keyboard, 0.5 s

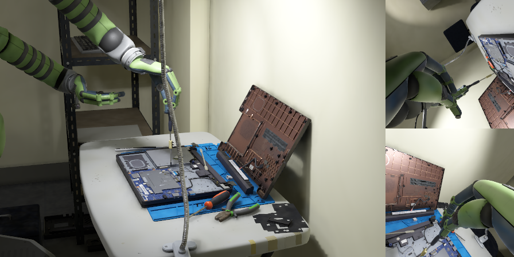R -66 394 1378, 31 93 -18, 80 -36 -48, 1, tips 17 33 147, 24 48 142, 6 50 141. L -223 396 1513, 98 0 -18, 18 -1 98, 26, tips 15 -20 147, 23 -62 144, 7 -62 144. Camera 597, 0 31 95, 100 0 0

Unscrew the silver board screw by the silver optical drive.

R> d3 r1 w1 e49 x1
